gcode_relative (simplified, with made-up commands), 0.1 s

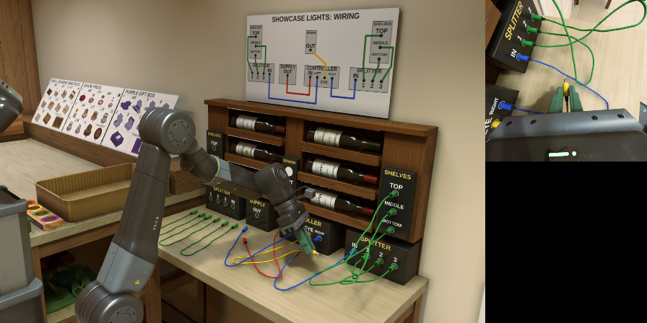R 584 -182 867, 16 -51 -85, -96 -29 0, 12. Base. Camera -347 -797 1414, 70 66 -26, 69 -72 1

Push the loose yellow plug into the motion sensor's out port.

G91 G1 X-0.5 Y15.7 Z12.4 A0.1 B0.2 C5.6 S0.4
